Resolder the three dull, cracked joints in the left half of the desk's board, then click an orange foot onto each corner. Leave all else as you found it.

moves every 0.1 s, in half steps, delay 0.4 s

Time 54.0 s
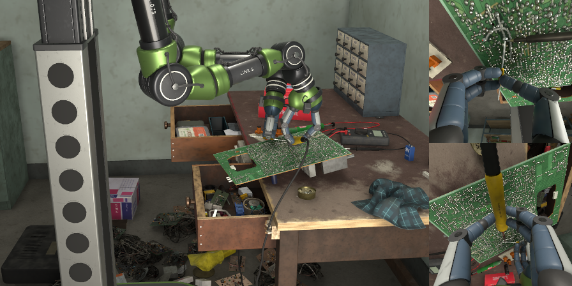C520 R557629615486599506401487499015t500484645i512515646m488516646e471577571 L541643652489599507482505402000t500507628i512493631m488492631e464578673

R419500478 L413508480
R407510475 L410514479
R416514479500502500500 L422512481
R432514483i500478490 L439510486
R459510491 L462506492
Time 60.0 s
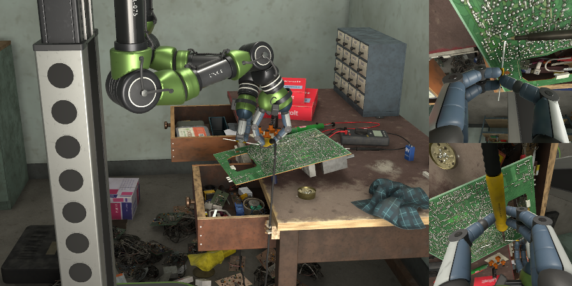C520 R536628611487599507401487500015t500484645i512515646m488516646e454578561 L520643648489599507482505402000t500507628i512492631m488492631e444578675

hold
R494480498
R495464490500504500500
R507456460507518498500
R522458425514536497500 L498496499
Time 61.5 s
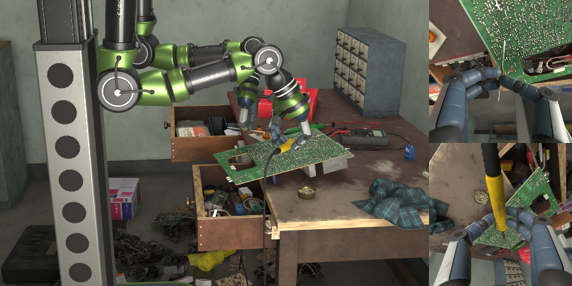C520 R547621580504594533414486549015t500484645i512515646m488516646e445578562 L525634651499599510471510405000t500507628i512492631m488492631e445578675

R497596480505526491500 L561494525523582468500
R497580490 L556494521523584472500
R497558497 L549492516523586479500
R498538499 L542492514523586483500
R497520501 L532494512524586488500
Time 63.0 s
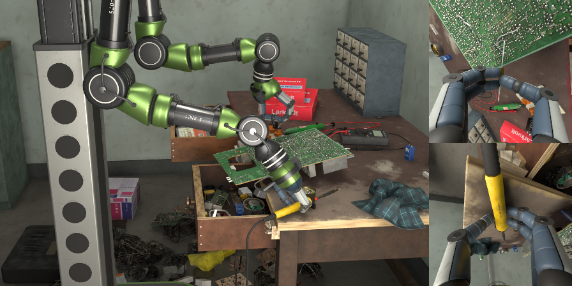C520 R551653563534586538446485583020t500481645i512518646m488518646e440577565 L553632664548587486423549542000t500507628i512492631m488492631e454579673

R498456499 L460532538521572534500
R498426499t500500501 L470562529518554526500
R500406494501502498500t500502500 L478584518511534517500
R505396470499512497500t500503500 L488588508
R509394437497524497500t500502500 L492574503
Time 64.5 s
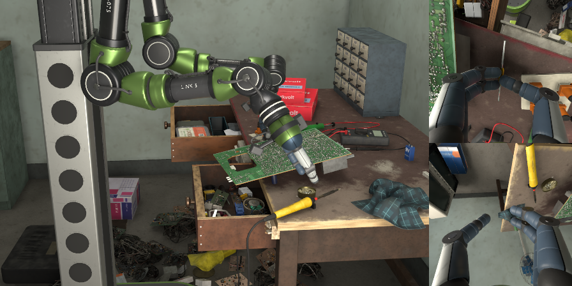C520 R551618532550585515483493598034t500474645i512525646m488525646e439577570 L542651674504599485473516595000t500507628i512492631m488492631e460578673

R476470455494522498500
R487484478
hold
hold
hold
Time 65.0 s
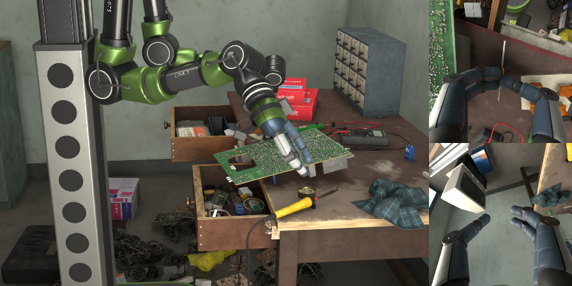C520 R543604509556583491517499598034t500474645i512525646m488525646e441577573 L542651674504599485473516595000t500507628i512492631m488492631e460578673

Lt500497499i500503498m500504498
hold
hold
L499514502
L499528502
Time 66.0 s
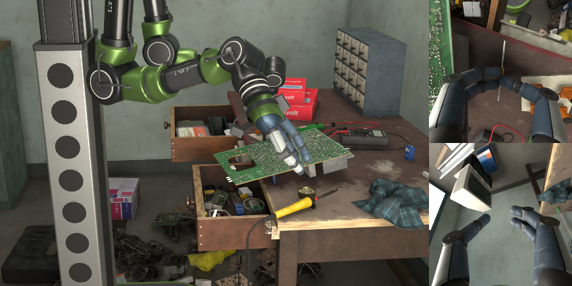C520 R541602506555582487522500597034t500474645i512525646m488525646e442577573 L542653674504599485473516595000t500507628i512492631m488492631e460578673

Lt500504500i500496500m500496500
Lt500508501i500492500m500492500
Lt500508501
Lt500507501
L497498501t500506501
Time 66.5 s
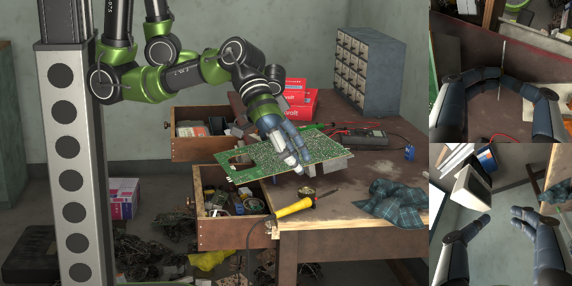C520 R541602506555582487522500597034t500474645i512525646m488525646e442577573 L542658674504599485473516595000t500508628i512492631m488492631e462578673

L497486501t500505502
L497470501
L497448501501500498500i500500499
L497432501502500494500t500499500
L492424499502500484500
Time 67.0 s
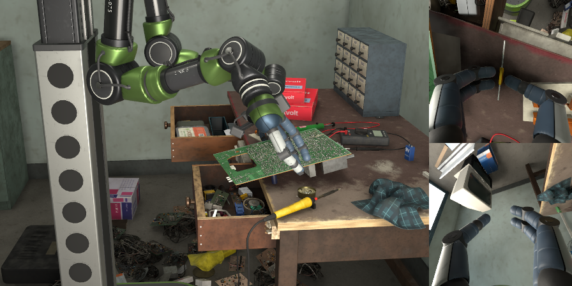C520 R541602506555582487522500597034t500474645i512525646m488525646e442577573 L542658674504599485473516595016t500517628i512484631m488484631e462578673

L483422500500500472500
L478424500499500463500
L477426500501500458500
L477428500500500455500
L477432500500500455500
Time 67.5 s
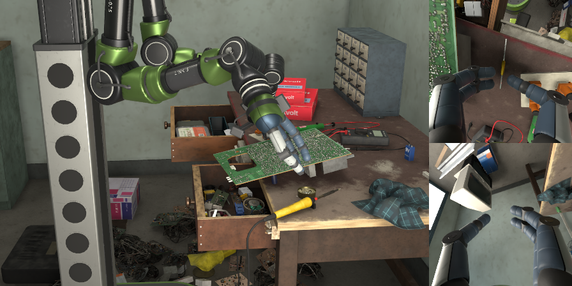C520 R541602506555582487522500597034t500474645i512525646m488525646e442577573 L542648674507599486473516595018t500519630i512484630m488484631e458578673

L477436500499500457500
L479440499500500461500
L483452500501500468500
L487462500500500477500
L492478499499500485500
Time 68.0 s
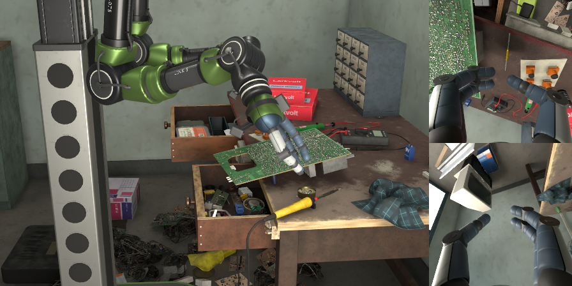C520 R541602506555582487522500597034t500474645i512525646m488525646e442577572 L539634674534593486479522595017t500518630i512484630m488484631e438577675

hold
hold
hold
hold
Lt500502502i500497503m500498502
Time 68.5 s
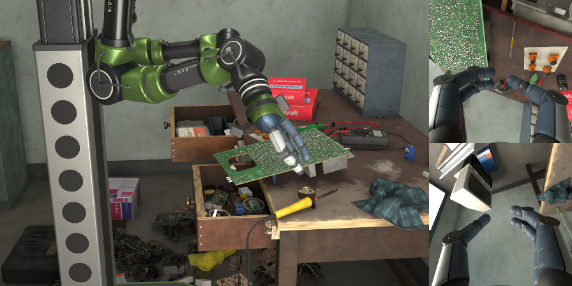C520 R541602506555582487522500597034t500474645i512525646m488525646e442577572 L536625674552584486484526595017t500518630i512484630m488484631e425574678

Lt500514512i500486512m500486511
Lt500535518i500465518m500465517
Lt500548514i500455514m500455514
Lt500541504i500461505m500461505
Lm500477499
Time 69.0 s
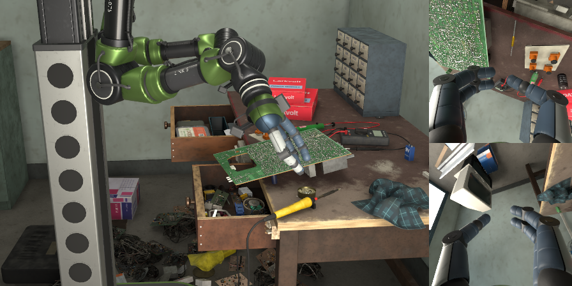C520 R541602506555582487522500597034t500474645i512525646m488525646e442577572 L536624674553583486484527595020t500519631i512482632m488483632e424574678

Lt500511497i500486497m500486497
hold
hold
L506500502494492498500t500491500i500509500m500509500
L513502505487480495500t500488500i500512500m500512500
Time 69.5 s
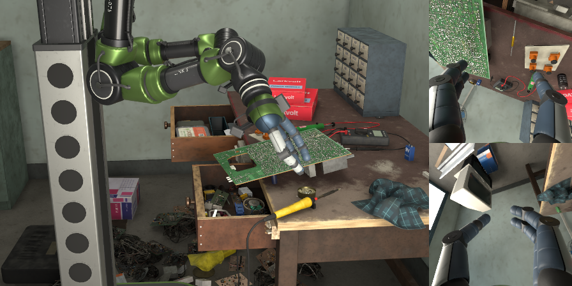C520 R541602506555582487522500597034t500474645i512525646m488525646e442577572 L536624674553583486484527595123t500572646i512432648m488432648e424574678

L521506508475464493500t500488500i500512500m500512500
L528508511466448489500t500489500i500511500m500511500
L530508516459436489500t500489500i500511500m500511500
L533506521456428488500t500489500i500511500m500511500
L530506528455424489500t500489500i500511500m500511500
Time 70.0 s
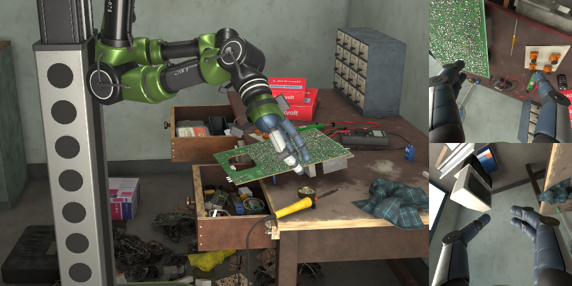C520 R541602506555582487522500597034t500474645i512525646m488525646e442577572 L537624674555582485479531593111t500565646i512437647m488437647e425574677

L527508531454422491500t500489500i500511500m500511500
L523508536456422492500t500489500i500511500m500512500
L519510539457420495500t500489500i500511500m500512500
L514510542456420496500t500488500i500512500m500512500
L510512542458418499500t500488500i500512500m500512500
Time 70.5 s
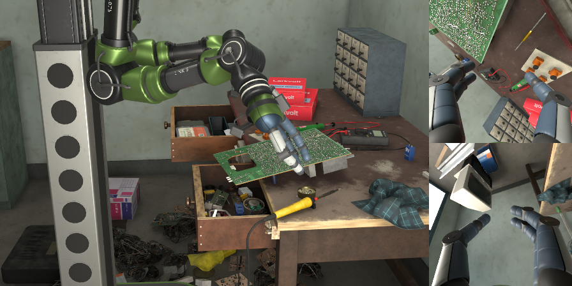C520 R541602506555582487522500597034t500474645i512525646m488525646e442577572 L543626677566574490449554567083t500551646i512451647m488451647e429576675

L505514543459418502500t500488500i500512500m500512500
L501514543460418504500t500487500i500513500m500513500
L495516543461418507500t500493500i500506500m500505500
L491516541460420509500t500495499i500504499m500504499
L486516537459420512500t500496500i500504500m500504500
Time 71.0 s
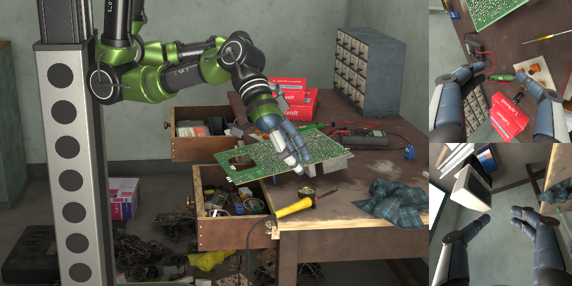C520 R541602506555582487522500597034t500474645i512525646m488525646e442577572 L548628686570571508428569507045t500532646i512469647m488470647e436577672

L483516534460420515500t500497499i500503499m500503499
L477510528461420519500t500495498i500504499m500504499
L473508520459422523500t500499500i500501500m500501500
L471502515460424528500t500497500i500502500m500502500
L469498510459424529500t500500501m500501501
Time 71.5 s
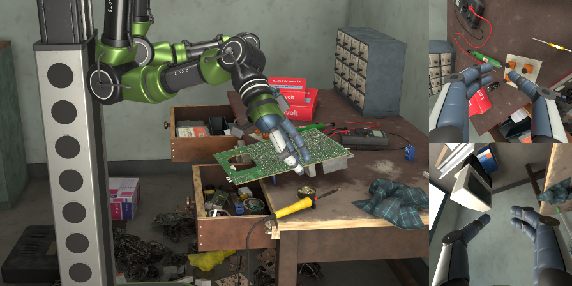C520 R541602506555582487522500597034t500474645i512525646m488525646e442577572 L547632695556579523437559449024t500521646i512480647m488480647e443578671

L467496507458424531500t500499500m500502500
L466496506458426531500t500501500m500501500
L467498507459428529500
L467502507462434528500
L474510505468446522500
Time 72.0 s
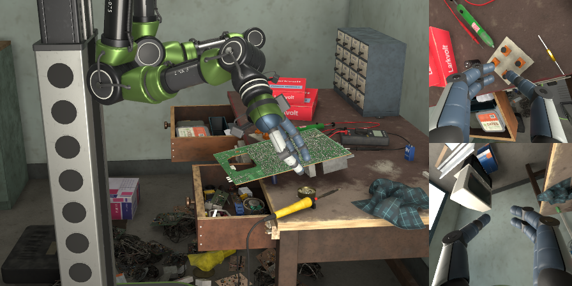C520 R541602506555582487522500597034t500474645i512525646m488525646e442577572 L542633698531592523464534413018t500517645i512482646m488483646e449578672

L481516506477462515500
L489514502488478508500
L493508502494488504500
hold
hold
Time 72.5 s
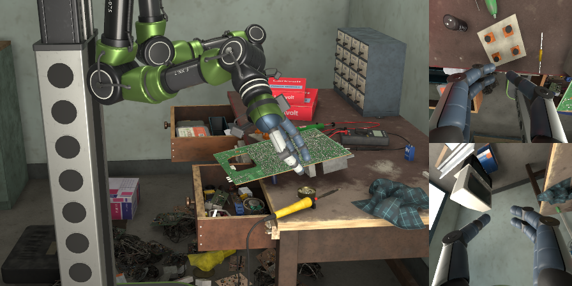C520 R541602506555582487522500597034t500474645i512525646m488525646e442577572 L535634699504600505506505400018t500518645i512483646m488483646e455579674

L498500499500500500500
hold
hold
L512504509
L528512517
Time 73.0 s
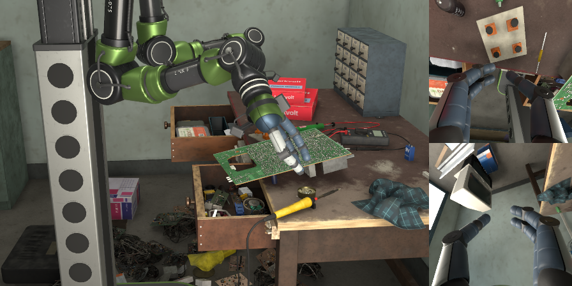C520 R541602506555582487522500597034t500474645i512525646m488525646e442577572 L533636699500600500516500401018t500518645i512483646m488483646e455579675

L547520528
L559530535500502500500
L565534537
L561538536501502498500
L544538525
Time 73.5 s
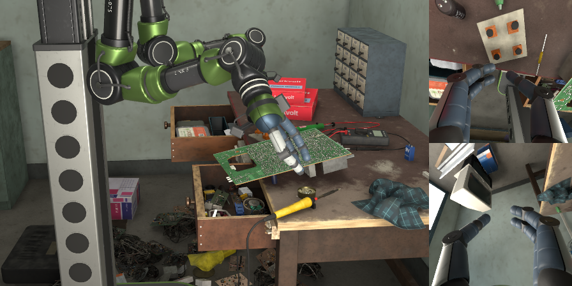C520 R541602506555582487522500597034t500474645i512525646m488525646e442577572 L535636700500600500516500401018t500518645i512483646m488483646e457578676

L525538514
L509536505
L502532501t500497500i500503500m500504500
Lt500496500i500504500
L498512499m500505500
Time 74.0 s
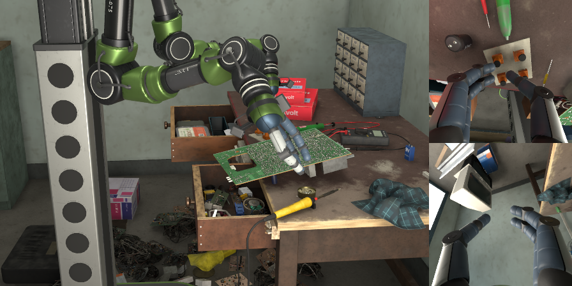C520 R541602506555582487522500597034t500474645i512525646m488525646e442577573 L547643707500600500515500401018t500518645i512483646m488483646e470577683

Lt500496500i500504500m500505500
Lt500496500i500504500m500505500
Lt500496500i500504500m500505500
Lt500501500i500504500m500501500
Lt500499500i500501500m500501499
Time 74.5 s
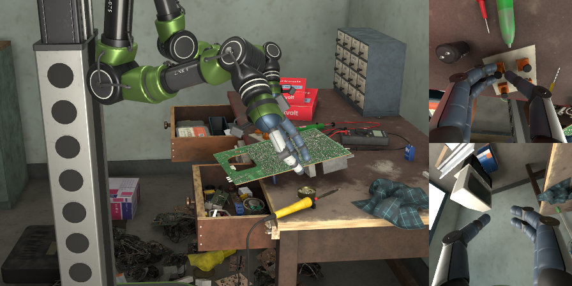C520 R541602506555582487522500597034t500474645i512525646m488525646e442577573 L548649708500600500515500401011t500515645i512486646m488488646e472576684

Lt500494498i500503499m500505498
Lt500489496i500506498m500508497
L498496499t500491496i500506497m500507497
L498482499t500491496i500507497m500509497
L498462499t500490496m500510496
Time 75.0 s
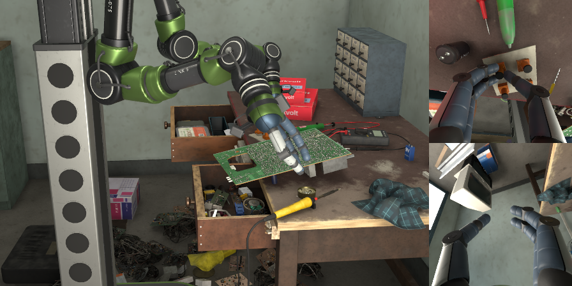C520 R541602506555582487522500597034t500474645i512525646m488525646e442577573 L548649708500600500515500401007t500513646i512489647m488490647e472576684

L500438500t500493497i500506498m500505498
L500420494
L512406468
L526400437t500492497m500505498
L539408402500502500500t500491496i500507497m500506498
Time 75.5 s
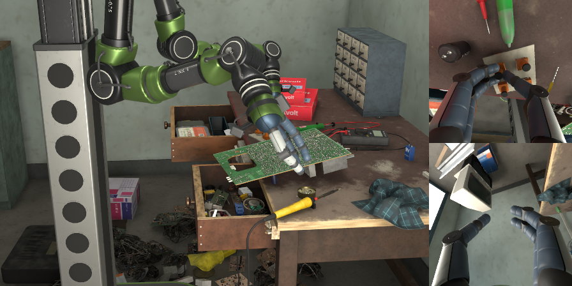C520 R541602506555582487522500597034t500474645i512525646m488525646e442577573 L548647708500600500515500401003t500511645i512489646m488492646e471576684

L548420377501504498500t500489495i500508496m500507497
L555440360501508496500i500509496
L558460353500512494500t500488495m500508497
L560478347501516492500
L560490345500516489500
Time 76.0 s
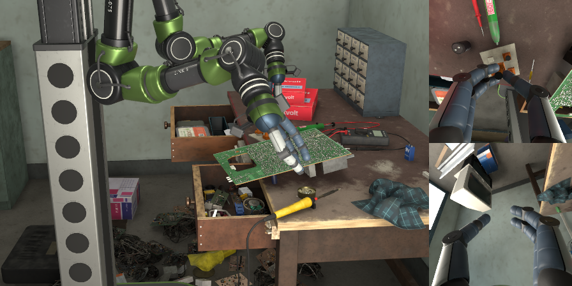C520 R541602506555582487522500597034t500474645i512525646m488525646e442577573 L552630700501600500515500401003t500511645i512489646m488492646e470577681

L563496344500518489500
L561498344500518489500
L564500342502518490500
L563500344502518488500
L563500344500518487500
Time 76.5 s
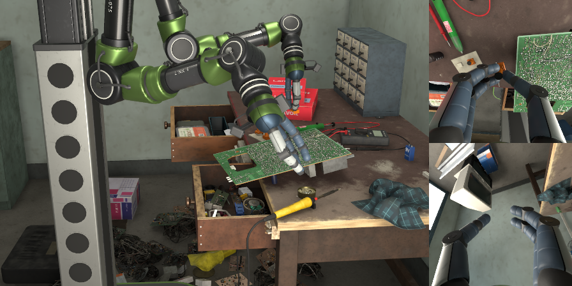C520 R541602506555582487522500597034t500474645i512525646m488525646e442577573 L564622671504600502507502400003t500511645i512490646m488492646e475576677

L560500345500518489500
L557506355500516489500
L551514370501514492500
L543522392
L534528415500506496500
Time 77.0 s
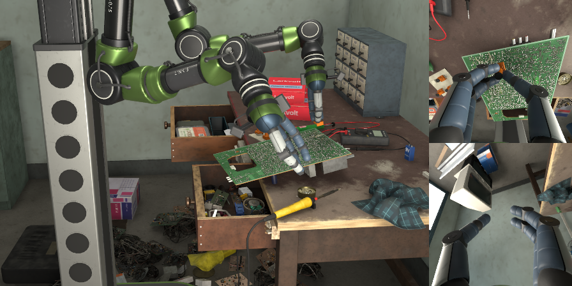C520 R541602506555582487522500597034t500474645i512525646m488525646e442577573 L578622637512599503494503400003t500511645i512490646m488493646e489571667

L527532435
L520530452
L511520470
hold
hold
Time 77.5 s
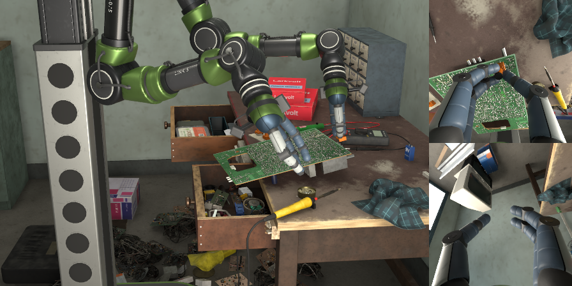C520 R541602506555582487522500597034t500474645i512525646m488525646e442577573 L587625615516599502487505401003t500511645i512490646m488493646e498566658

hold
hold
hold
hold
L500504504497498497500
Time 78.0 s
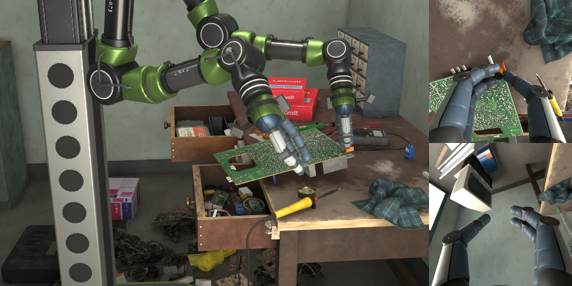C520 R541602506555582487522500597034t500474645i512525646m488525646e442577573 L590629608516599502486504401003t500511645i512490646m488493646e502562655

L502510505494498493500
L502514507492498493500
L500514506
L498512506
L496510505
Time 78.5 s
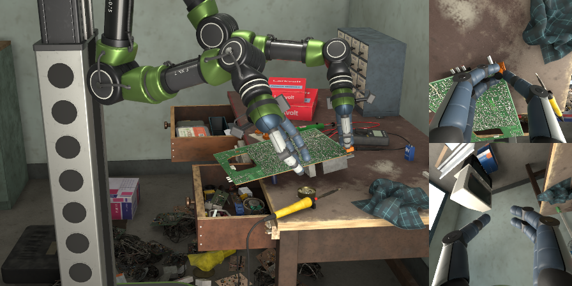C520 R541602506555582487522500597034t500474645i512525646m488525646e442577573 L590629608517599502486504401003t500511645i512490646m488493646e502562655

L496508505
L496506505
L497506503
L497508503
hold
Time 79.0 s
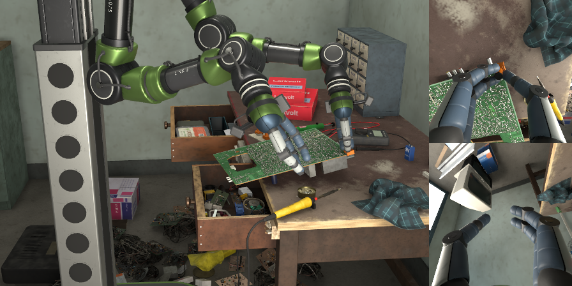C520 R541602506555582487522500597034t500474645i512525646m488525646e442577573 L590632609520598499487501401003t500511645i512490646m488493646e501564656

Lt500488494m500506498
L497502501
L497498501
L496496500
L496494500
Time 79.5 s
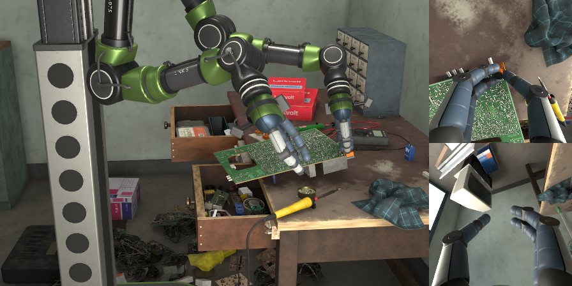C520 R541602506555582487522500597034t500474645i512525646m488525646e442577573 L590633609520598498487501401002t500511645i512490646m488493645e501564657

L497494501
L497494501
hold
hold
hold
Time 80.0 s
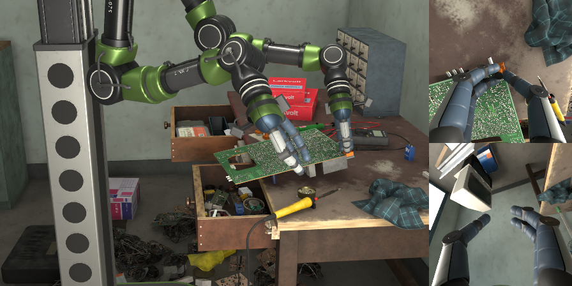C520 R541602506555582487522500597034t500474645i512525646m488525646e442577573 L590633609520598499487501401002t500510644i512490646m488493646e501564657

hold
hold
hold
L499494502t500491496i500507497m500504498
Lt500497499i500502499m500501500
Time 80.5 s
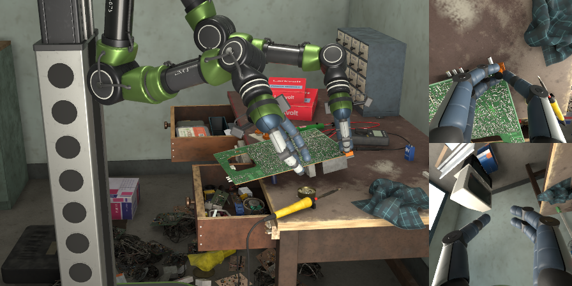C520 R541602506555582487522500597034t500474645i512525646m488525646e442577573 L590633609520598499487501401002t500510644i512490646m488493646e500564657

Lt500501500i500499500m500499500
Lt500502500i500498500m500498500
Lt500503500i500497500m500497500
Lt500504500i500496500m500496500
Lt500506500i500494500m500491500
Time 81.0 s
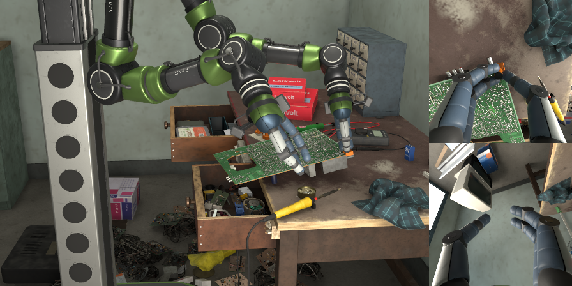C520 R541602506555582487522500597034t500474645i512525646m488525646e442577573 L590633610520598499487501401003t500511645i512489646m488492646e500564657

Li500496500m500490500
hold
L497500501m500497500
L497498501t500501500
L496484500m500501500
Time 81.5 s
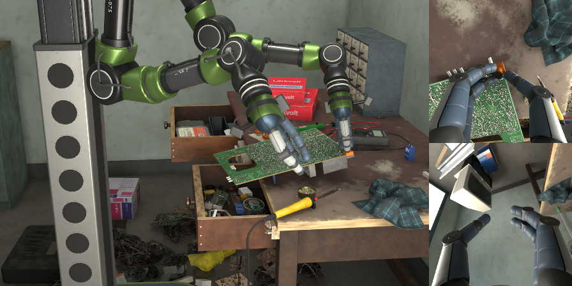C520 R541602506555582487522500597034t500474645i512525646m488525646e442577573 L590632609520598498487501401013t500516645i512484646m488487646e500564657

L493468502t500501501
L489452500
L485442505
L472444528
L457452557
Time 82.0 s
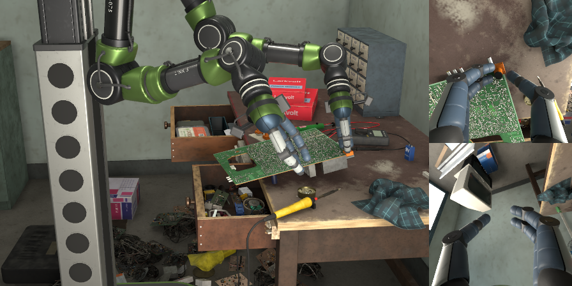C520 R541602506555582487522500597034t500474645i512525646m488525646e442577573 L590632609520598499487501401021t500519645i512482646m488481646e500564657

L439470593
L425486619
L417498635
L414502643
L413504645
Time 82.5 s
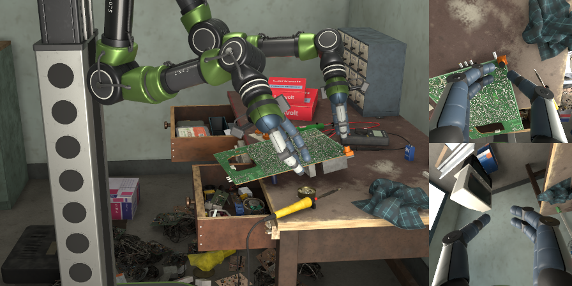C520 R541602505555582487522500597034t500474645i512525646m488525646e442577573 L586622613520598498487501401021t500520646i512482646m488481646e495567659

L413506645
L414510643499498502500
L415512641501496503500t500498500i500501501m500502501
L419522636500492506500t500496499i500502500m500501500
L423530631501488509500t500499500i500501500m500502500
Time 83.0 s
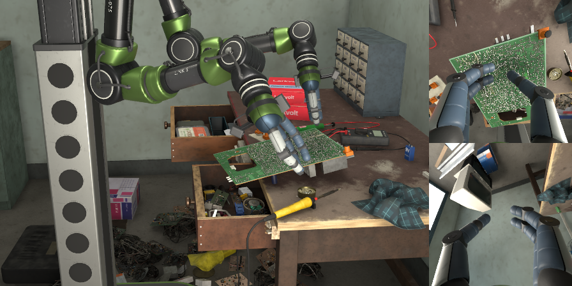C520 R541602506555582487522500597034t500474645i512525646m488525646e442577573 L569621641520598498487501401021t500520646i512482646m488481646e473576671

L428544623499484515500m500501500
L434554614500478517500
L439562605500474522500
L445566595500472523500
L453560579500474522500
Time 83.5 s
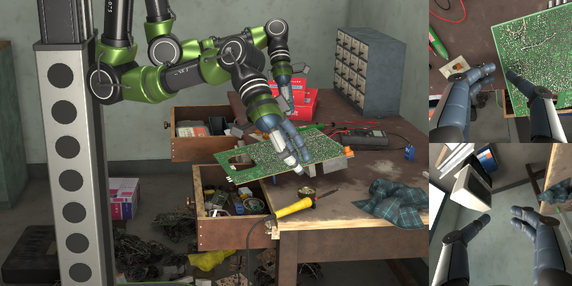C520 R541602506555582487522500597034t500474645i512525646m488525646e442577573 L555624666518598498491500400017t500517645i512483647m488483646e461578675

L465548559500478517500
L478530536
hold
hold
hold
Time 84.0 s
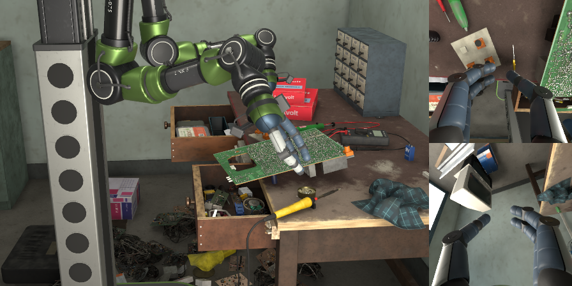C520 R541602506555582487522500597034t500474645i512525646m488525646e442577572 L543635686505600499507498400018t500518646i512483646m488483647e458578675

hold
hold
hold
L508514501502504501500
L516528502502506501500
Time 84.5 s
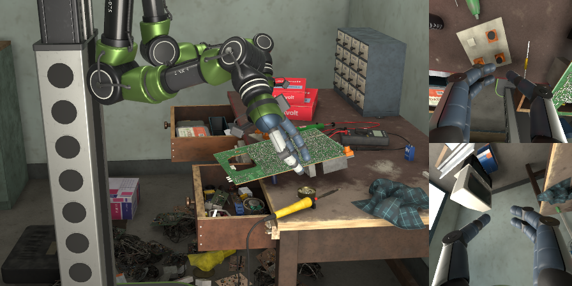C520 R541602506555582487522500597034t500474645i512525646m488525646e442577572 L541639691501600499513499401018t500518646i512483646m488483647e458578676

L518540503502506501500
L512544502
L506540502500502500500
L500536500500502500500t500495500i500504500m500504500
Lm500505500
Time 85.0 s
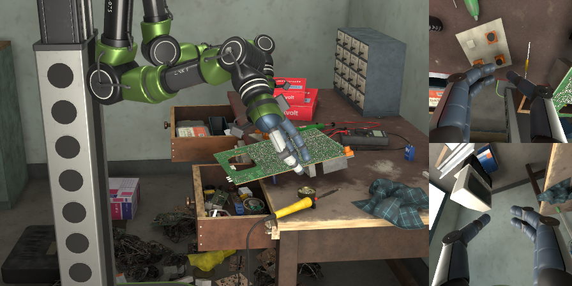C520 R541602506555582487522500597034t500474645i512525646m488525646e442577572 L542642691500600500511500401018t500518646i512483646m488483647e461578677

L498512499t500494500i500505500m500505500
Lt500494500i500505500m500505500
Lt500494500i500505500m500505500
Lt500500499i500501500m500505500
Lt500497499i500501500m500501500
